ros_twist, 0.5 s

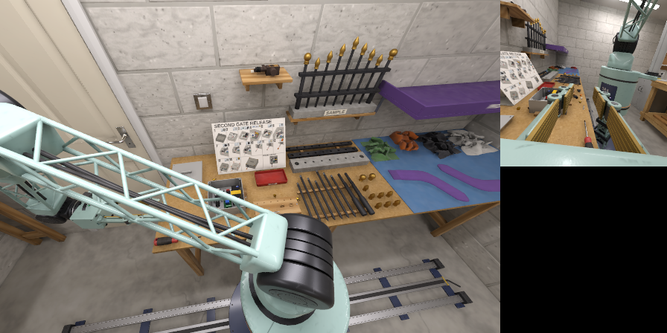R 549 117 1029, -74 -66 -7, -67 75 0, 52. Base. Head -51 47. Camera 30 148 1652, 43 -53 -73, -77 -64 0

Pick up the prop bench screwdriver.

twist: {linear: {x: 0.000, y: 0.000, z: 0.000}, angular: {x: 0.00, y: 0.00, z: 0.00}}
gripper: {position: 0.052}
cmd_vel: {linear: {x: 0.000, y: 0.000}, angular: {z: 0.138}}
head: {pan: 0.00, tilt: 0.00}
